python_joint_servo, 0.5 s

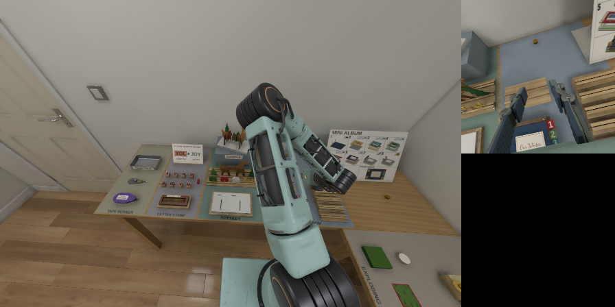R joints -21 57 -65 135 124 68 54, 481 -192 165, 65 -1 -76, -1 -100 0, 50. Torso joints 441. Base. Camera 1 139 780, 71 3 -71, 5 -100 0
arm.servo_j([-0.367, 1.003, -1.127, 2.364, 2.161, 1.190, 0.948])
arm.gripper.move(0.050)
torso.move(0.441)
base.move(0.000, 0.000, 0.000)

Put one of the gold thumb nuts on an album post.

arm.servo_j([-0.370, 0.997, -1.112, 2.285, 2.150, 1.135, 1.013])
